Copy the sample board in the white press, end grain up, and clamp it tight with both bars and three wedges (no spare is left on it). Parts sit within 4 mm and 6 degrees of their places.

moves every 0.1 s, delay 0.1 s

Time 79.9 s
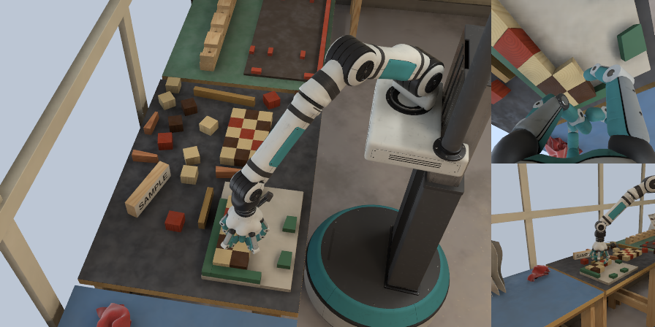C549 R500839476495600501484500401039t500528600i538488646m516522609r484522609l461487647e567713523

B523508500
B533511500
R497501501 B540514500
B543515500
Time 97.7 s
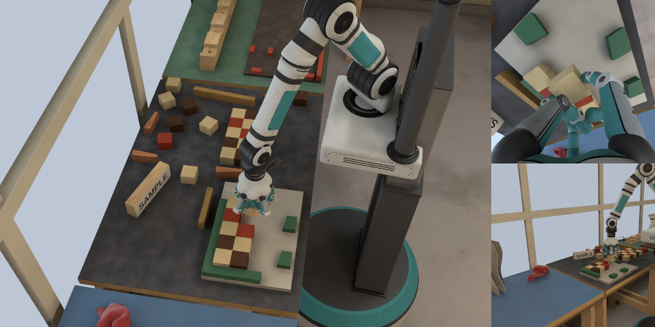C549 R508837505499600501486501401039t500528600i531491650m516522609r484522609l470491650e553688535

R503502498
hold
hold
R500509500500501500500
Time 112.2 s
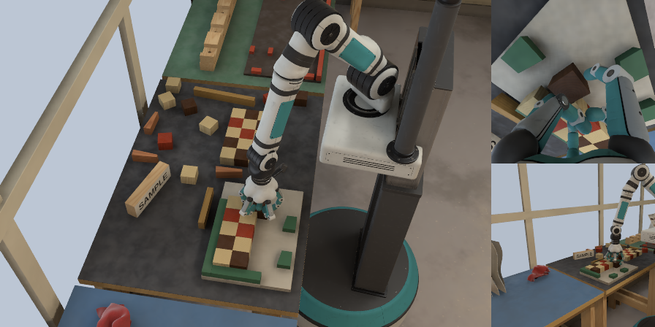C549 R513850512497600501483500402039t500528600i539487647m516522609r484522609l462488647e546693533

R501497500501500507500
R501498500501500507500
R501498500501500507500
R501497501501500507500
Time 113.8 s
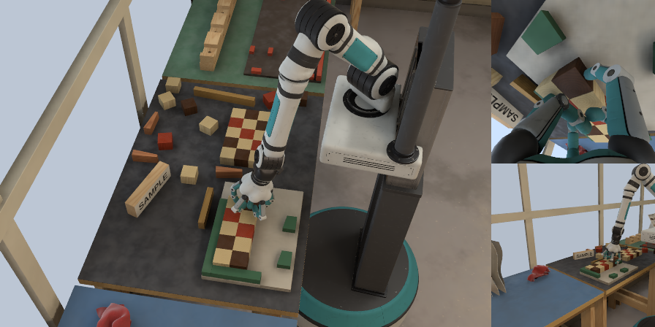C549 R504849513476597505483500401039t500528600i539487647m516522609r484522609l462488647e548693531

R506484501499500496500i497500499
R506483502499501494500i499500500
R503487506499502492500i501500500
R500490510498503491500i502500501
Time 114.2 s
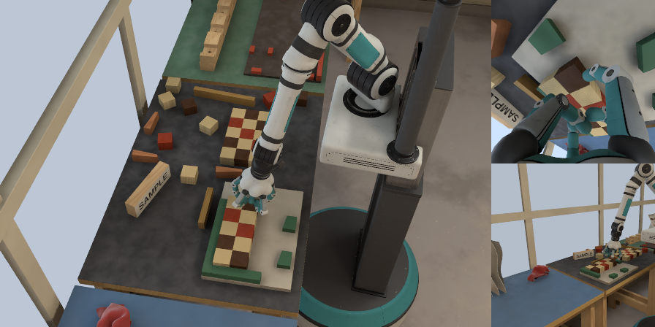C549 R505842513483598503482500402039t500528600i537487646m516522609r484522609l462488647e552689535

R498492512498504491500
R495494526497509493500
R492498545498515496500
R490500558498519498500
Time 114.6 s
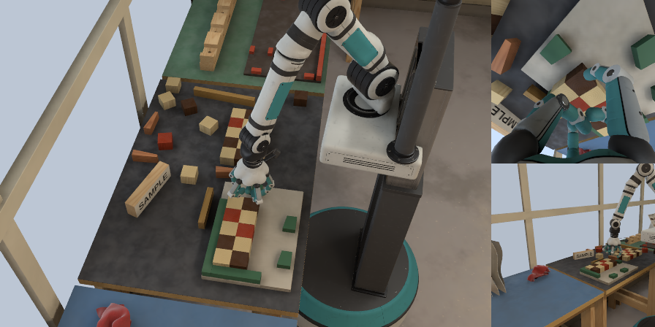C549 R504840519493600501474499403039t500528600i539487647m516522609r484522609l462488647e550687542

R489501561499520499500
R489502561500521499500
R490502561500521499500
R489502561500521500500
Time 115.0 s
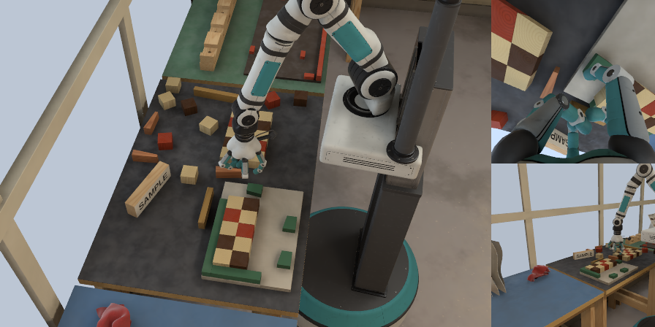C549 R499841549497600500443498418039t500528600i539487647m516522609r484522609l462488647e546686555

R489502562500521500500
R489502562500521500500
R489502562500521500500
R489502561501521500500
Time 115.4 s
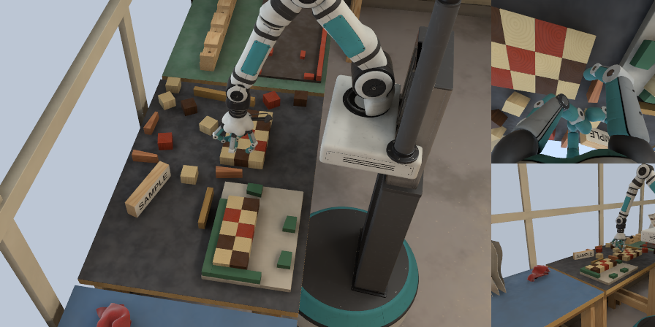C549 R494842575497600499420497440039t500528600i539487647m516522609r484522609l462488647e543688569

R489502561501521499500
R489502561500521499500
R488502562500521500500
R488502562501521500500
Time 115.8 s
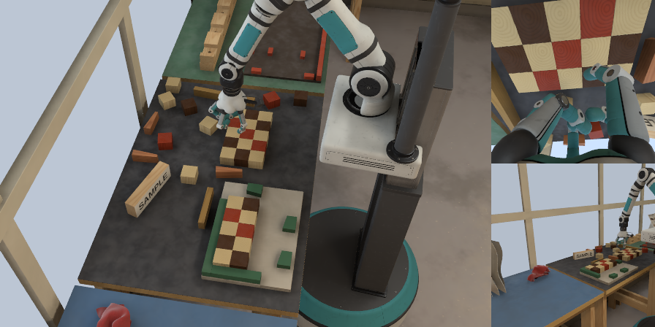C549 R490843599498600499407498464039t500528600i539487647m516522609r484522609l462488647e540692583

R489501561501521499500
R489501561501521499500
R489502561501521500500
R489502560500520500500
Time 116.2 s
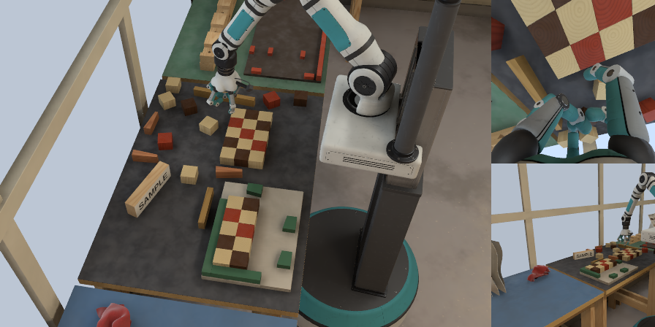C549 R484844629499600500400499500039t500528600i539487647m516522609r484522609l462488647e538699597

R489503557500519500500
R492506544501515500500
R495510529501510500500
R498507514501505500500
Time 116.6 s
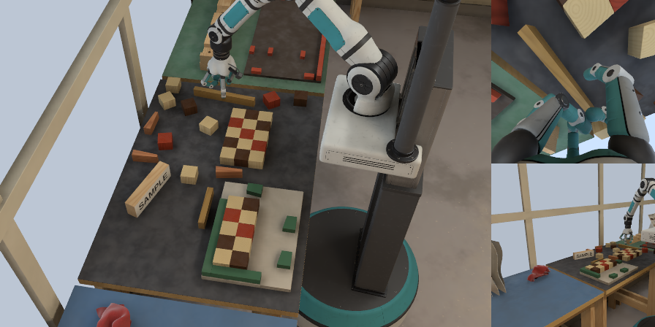C549 R480846650499600499403500523039t500528600i539487647m516522609r484522609l462488647e537709609

R500502504
hold
hold
hold
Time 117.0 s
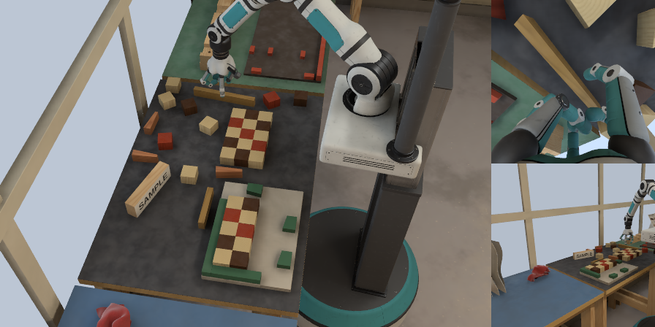C549 R480848654500600500404500528039t500528600i539487647m516522609r484522609l462488647e536711611

hold
R500499499
hold
hold
R501500499
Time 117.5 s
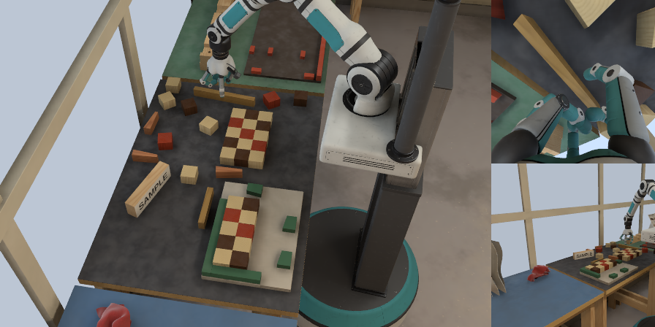C549 R479848653499600500404499528039t500528600i539487647m516522609r484522609l462488647e536711611

hold
hold
R502506500
R503516501
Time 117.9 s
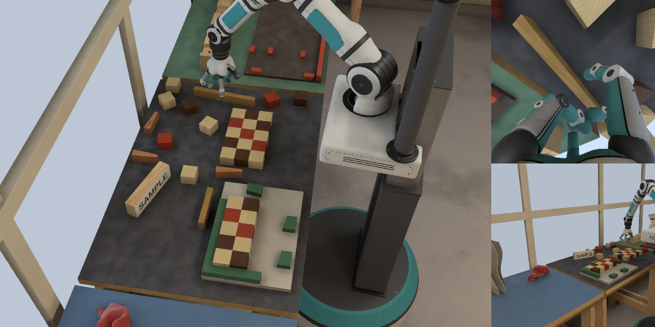C549 R479849653499600500404499528039t500528600i539487647m516522609r484522609l462488647e536711611

R502520501
R501518500
R501511499
R501504499
